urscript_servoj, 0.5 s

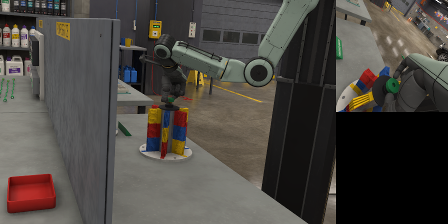R joints 65 15 91 -39 -113 92, 166 -474 219, 0 0 -100, -99 -16 0, 28, tips 21 23 129, 22 88 131, 8 53 78, -13 51 70. Torso joints 835. Base. Camera 1351 322 510, -81 -55 -23, -57 82 7
servoj([1.1310, 0.2635, 1.5965, -0.6819, -1.9660, 1.6125])
rq_move(194)
set_thumb([0.021, 0.023, 0.129])
set_index([0.022, 0.088, 0.131])
set_middle([0.008, 0.053, 0.078])
set_ring([-0.013, 0.051, 0.070])
set_torso([0.835])
set_base([0.000, 0.000, 0.0000])

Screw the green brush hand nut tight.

servoj([1.1377, 0.1642, 1.7317, -0.6665, -1.7935, 1.3256])
rq_move(192)
set_index([0.022, 0.089, 0.131])
set_middle([0.008, 0.052, 0.089])
set_ring([-0.013, 0.048, 0.079])
set_base([0.000, 0.000, -0.0001])
